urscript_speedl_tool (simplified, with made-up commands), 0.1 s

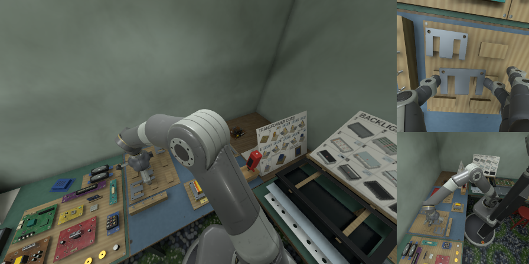R -291 670 386, -3 100 3, -49 -4 87, 89, tips 0 -59 176, 30 99 175, 0 54 178, -30 100 175. Base. Camera 735, 0 68 73, 100 0 0

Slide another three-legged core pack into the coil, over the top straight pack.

speedl(in_tool([-0.156, -0.205, -0.043, 0.02, 0.00, 0.07]), a=5)
rq_move(130)
set_thumb([0.000, 0.000, 0.000])
set_index([0.000, 0.000, 0.000])
set_middle([0.000, 0.000, 0.000])
set_ring([0.000, -0.012, 0.003])
set_base([0.000, 0.000, 0.00])
